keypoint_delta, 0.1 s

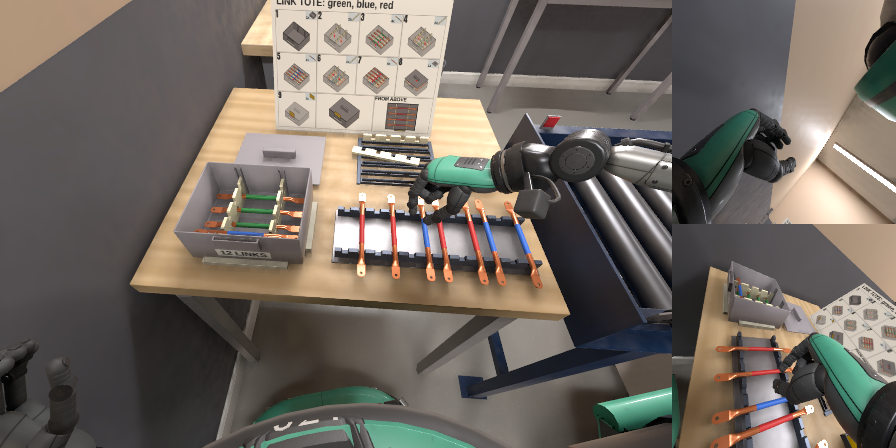R 154 387 309, -21 98 -1, -78 -16 61, 5, tips 15 33 124, 15 61 126, 6 44 74, -10 40 66, -21 39 59. L -269 289 47, 33 -61 71, 89 46 -2, 21, tips 15 -29 124, 21 -64 126, 4 -65 125, -12 -65 122, -28 -67 110. Base. Head -10 49. Camera 481, 1 81 59, 100 -1 0

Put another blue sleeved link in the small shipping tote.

R553509498489499511493498499t500500500i500500500m500500500r500500499l500500500 L500500500t500500500l500500500
